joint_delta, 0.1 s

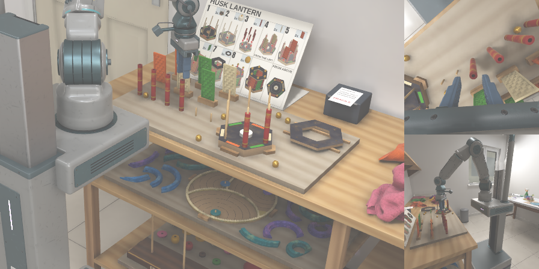R joints -43 41 -52 117 47 45 -9, 504 14 156, 0 -1 -100, 50 87 0, 36. Torso joints 587. Base. Camera -1045 -1118 1027, 72 49 -50, 58 -81 5

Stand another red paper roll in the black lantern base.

R508510516500514488495500 B500500500
